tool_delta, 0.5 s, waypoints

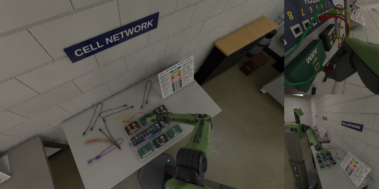R 62 1181 330, -41 68 60, -81 3 -58, 3, tips 15 33 124, 17 58 125, 6 45 62, -10 43 56. Base. Camera 2116, 2 91 42, 100 -2 0

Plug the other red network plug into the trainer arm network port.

R506501507498502511497t501515495i502486495m500500500r500500500 B500500500
